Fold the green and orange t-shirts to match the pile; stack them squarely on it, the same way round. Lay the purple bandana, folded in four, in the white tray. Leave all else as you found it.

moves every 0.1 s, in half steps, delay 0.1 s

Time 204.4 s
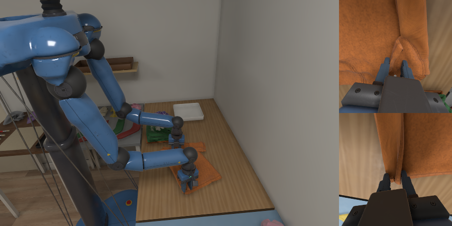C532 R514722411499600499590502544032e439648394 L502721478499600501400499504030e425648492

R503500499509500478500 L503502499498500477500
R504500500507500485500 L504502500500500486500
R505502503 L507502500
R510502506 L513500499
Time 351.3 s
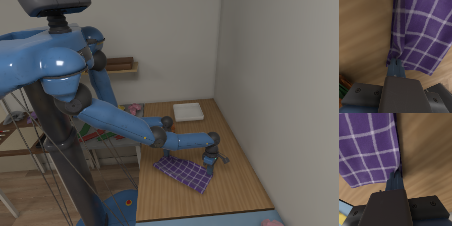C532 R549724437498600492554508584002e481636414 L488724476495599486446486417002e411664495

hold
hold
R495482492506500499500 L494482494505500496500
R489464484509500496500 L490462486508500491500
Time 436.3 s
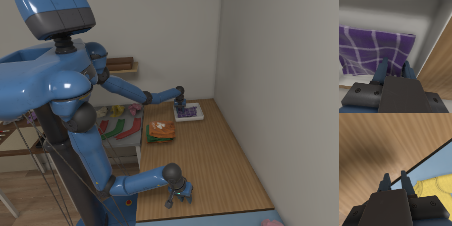C532 R513708386525596515592482465028e425682389 L515723604502597523400502502034e454653540

hold
hold
L500502500500500500497
hold
L500502500
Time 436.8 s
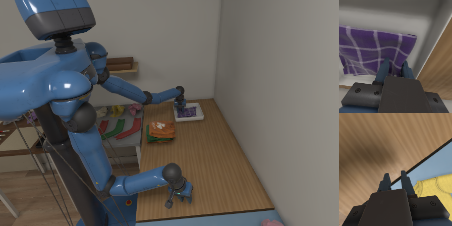C532 R513708386525596515592482465028e425682389 L515723604502597523400502502031e454653540

hold
L500502500502500501496
hold
L500502500
hold
L500502500500500500497
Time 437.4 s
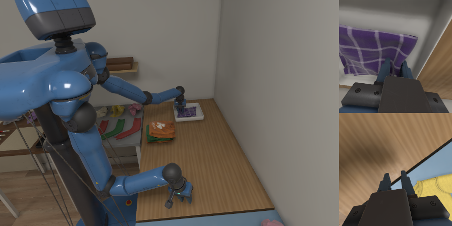C532 R513708386525596515592482465028e425682389 L515723604502597524400502502027e454653540

L502502501500500500497
hold
L500502500
L500502500499500502496
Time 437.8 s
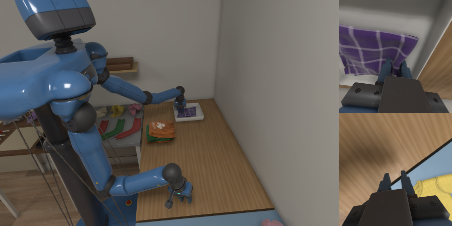C532 R513708386525596515592482465028e425682389 L515723604502597523400502502024e454652540

hold
L500502500500500500500
hold
L502502501500500500496
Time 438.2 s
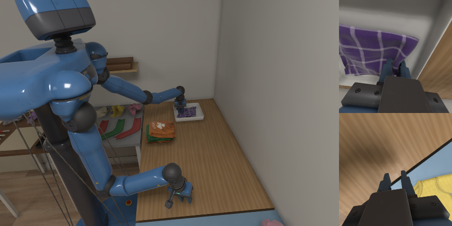C532 R513708386525596515592482465028e425682389 L516723604502597523400502502020e454652540

hold
hold
hold
L501502498500500500497
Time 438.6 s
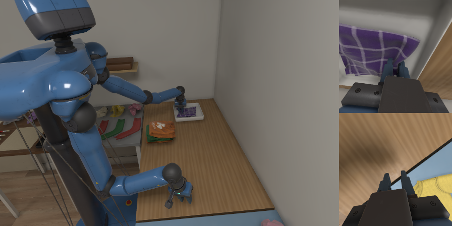C532 R513708386525596515592482465028e425682389 L516723604502597523400502502017e455652540

L503502499
hold
hold
L500502500500500500493
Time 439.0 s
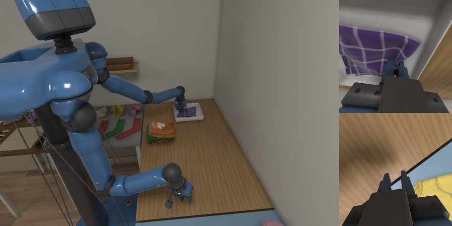C532 R513708386525596515592482465028e425682389 L516723604502597523400502502014e455652540

L502502501500500500493
hold
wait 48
L503502499
hold
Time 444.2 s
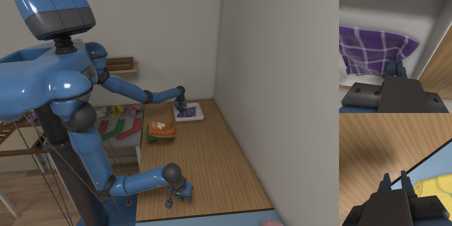C532 R513708386525596515592482465028e425682389 L516723604502597523400502502007e455651540

L503502499
hold
hold
hold
L504488500499500497500
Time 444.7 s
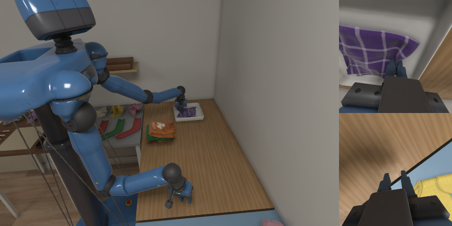C532 R513708386525596515592482465028e425682389 L517723604502597523400502501007e455651540

L509472501500500496500
L513462501502500494500
L513460501501500491500
L513462501500500493500
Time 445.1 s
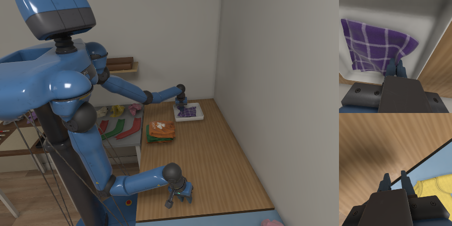C532 R513708386525596515592482465028e425682389 L519717605506597523400506502006e454653539

L513462501500498493500
L516460501500498493500
L516460501500500493500
L518458502500500493500
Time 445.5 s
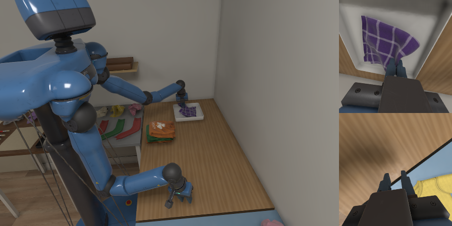C532 R513708386525596515592482465028e425682389 L521710605511597523401511501006e454653539

L516456501501500491500
L518454502501500491500
L521454501501500491500
L524452503501498491500
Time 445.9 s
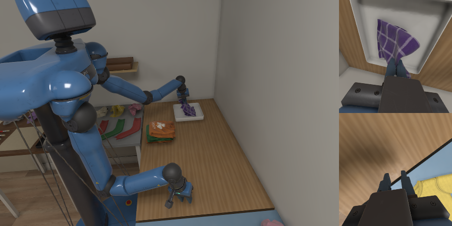C532 R513708386525596515592482465028e425682389 L525700605517596524401517501006e455652540

L522452502499498490500
L523452501499500490500
L523456501501500491500
L525456502501500491490
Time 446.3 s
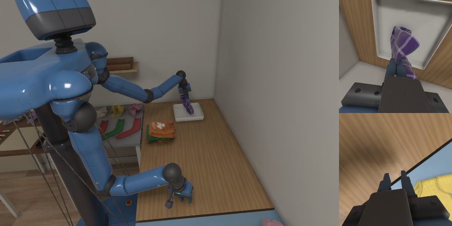C532 R513708386525596515592482465028e425682389 L531690606523594524403524500006e456649541

L525458502501500491500
L525460502499500490500
L525462502500500488500
L525464502500500488500
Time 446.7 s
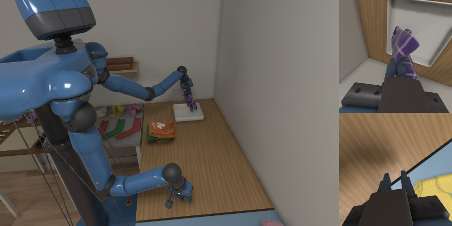C532 R513708386525596515592482465028e425682389 L537679606531592525405532500003e459646543

L526466500500500488500
L526466500500498488500
L523470501501500491500
L513482501500500496500
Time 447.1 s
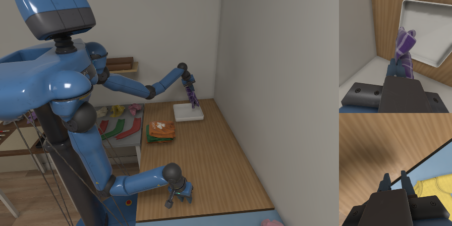C532 R513708386525596515592482465028e425682389 L543672606539589525408540499003e461643543

L504494500499500497500
hold
hold
hold
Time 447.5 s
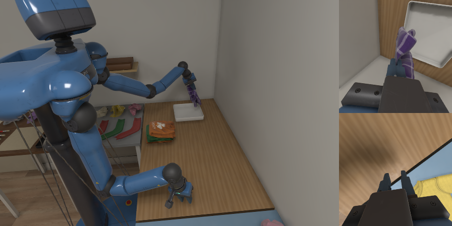C532 R513708386525596515592482465028e425682389 L544670606540588525409542500003e461643543

hold
hold
hold
hold
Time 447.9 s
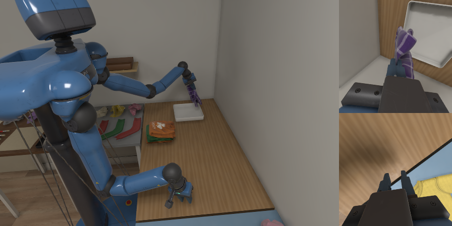C532 R513708386525596515592482465028e425682389 L544670606540588525409542500003e461643544

hold
hold
hold
hold
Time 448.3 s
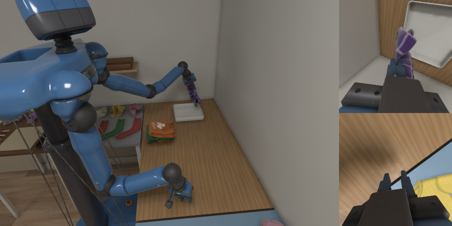C532 R513708386525596515592482465028e425682389 L544670606540588525409542500003e461643544

hold
hold
hold
hold
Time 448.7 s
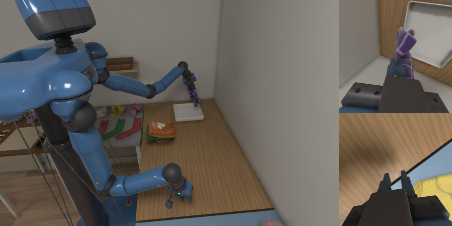C532 R513708386525596515592482465028e425682389 L544670606540588525409542500003e461643544

hold
hold
hold
hold
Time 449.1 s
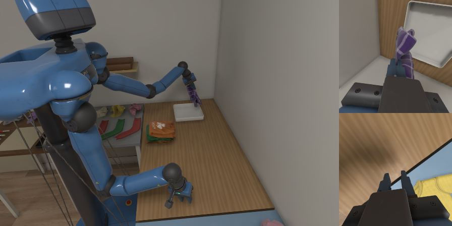C532 R513708386525596515592482465028e425682389 L544670606540588525409542500003e461643544

hold
hold
hold
hold
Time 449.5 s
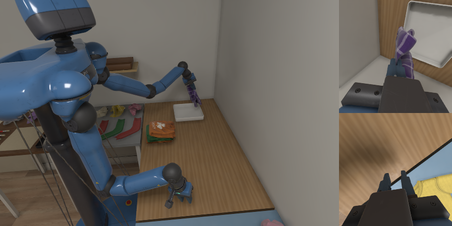C532 R513708386525596515592482465028e425682389 L544670606540588525409542500003e461643544

hold
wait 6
L523500501499500494500
L545500500496502488500
L550500499495502485500
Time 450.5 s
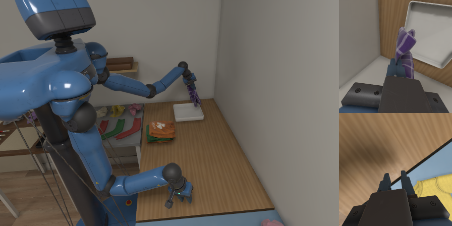C532 R513708386525596515592482465028e425682389 L548671606543587524410544500003e463640544

L549500498495502485500
L543502499497502486500
L539500498497502486500
L534502498495502485500
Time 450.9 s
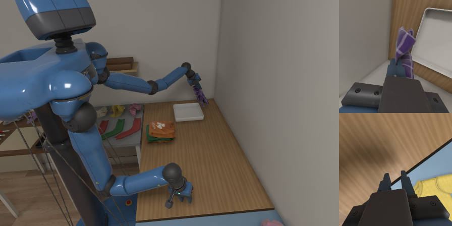C532 R513708386525596515592482465028e425682389 L558671606552583520415553499003e466635546

L529504499495502485500
L519506500495502485500
L512506500497502486500
L507514500499500490500
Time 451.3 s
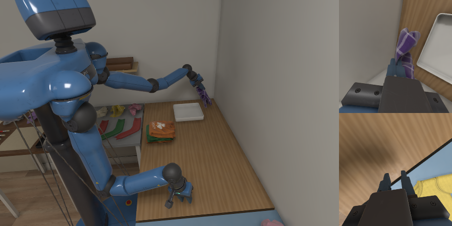C532 R513708386525596515592482465028e425682389 L563672606560578517421561499003e466634546

L503524499500500493500
L501532498
L502536501499500497500
L502536501499500497500
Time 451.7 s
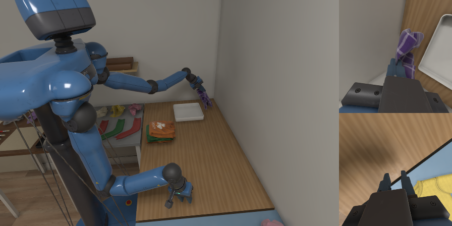C532 R513708386525596515592482465028e425682389 L564677606564575516424565499003e464636546

L499530502
L491522499
L485514498500500504500
L476512497500500507500
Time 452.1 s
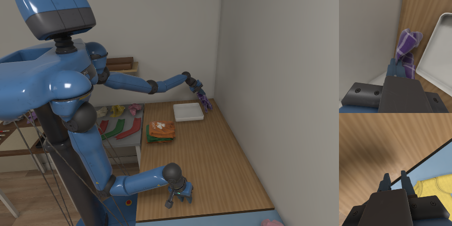C532 R513708386525596515592482465028e425682389 L564684606565574516425566498003e464637546

L471508498500498507500
L466510497500498507500
L466512497499500509500
L463516498501500510500
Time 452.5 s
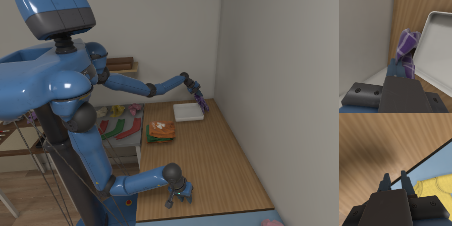C532 R513708386525596515592482465028e425682389 L558686606561578517421562498003e461642545

L463516498501498510500
L463520498501498513500
L463518498501498513500
L461522499501498513500
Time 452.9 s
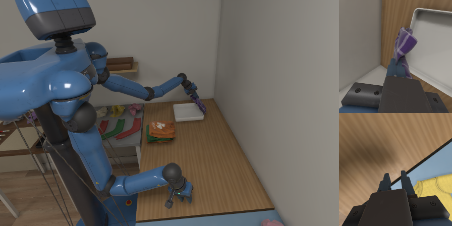C532 R513708386525596515592482465028e425682389 L549691605553583518416554498003e457648542

L461522499502498511500
L463524498502500511500
L463524498501500513500
L463524498501500513500
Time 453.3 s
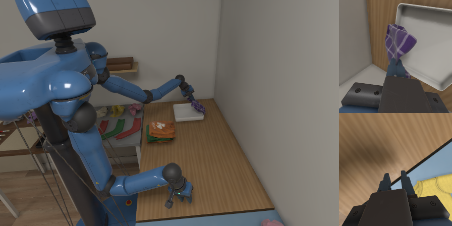C532 R513708386525596515592482465028e425682389 L540696605545587519411546498003e454652541

L466524497503500514500
L466526497503500514500
L468524499502500511500
L471522498502500508500
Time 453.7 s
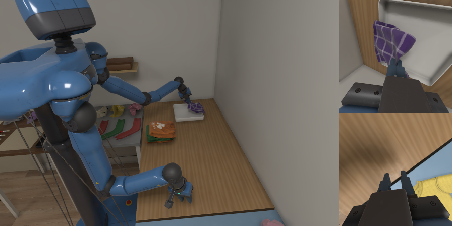C532 R513708386525596515592482465028e425682389 L534701604537591521408538498003e452655539

L472520499502500508500
L474520500502500508500
L475520498503500507500
L477520499503500507500
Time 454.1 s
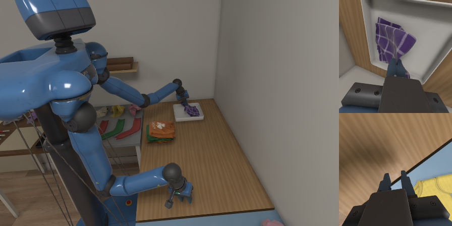C532 R513708386525596515592482465028e425682389 L527707604531593523405532499003e449658537

L477518499501500506500
L477516499501500506500
L481514500503500507500
L490508501
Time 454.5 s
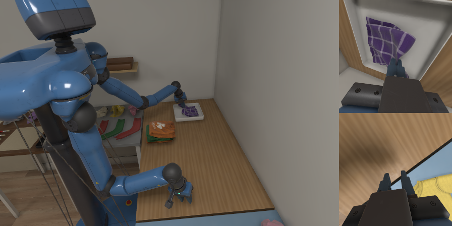C532 R513708386525596515592482465028e425682389 L522710604527593524404528499003e447660536

hold
hold
L496504500500500496500
L491508499500500493500
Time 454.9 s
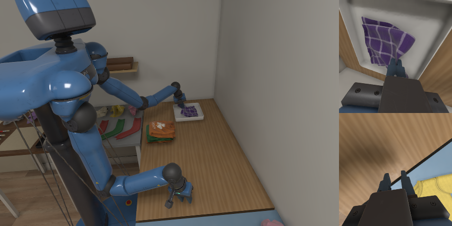C532 R513708386525596515592482465028e425682389 L521712604525594525404526500003e447660536

L491508499501500491500
L493504500501502491510
L491502499500502493505
L492502497502500494511
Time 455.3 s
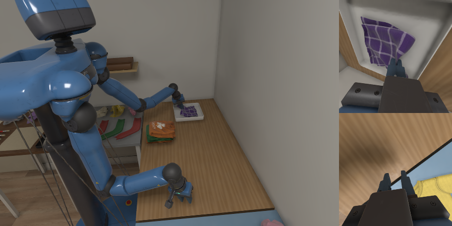C532 R513708386525596515592482465028e425682389 L519713604531592525405532500003e443664534

L491502499500500496500
L493500500500500496508
L493498500500500496500
L491500499500500496507
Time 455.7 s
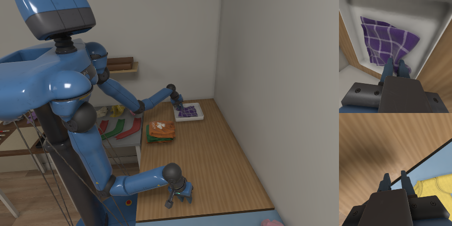C532 R513708386525596515592482465028e425682389 L517713604536590525407537501021e439666532

L491500499500500496500
L491498499500502496500
L487496499
L485492498
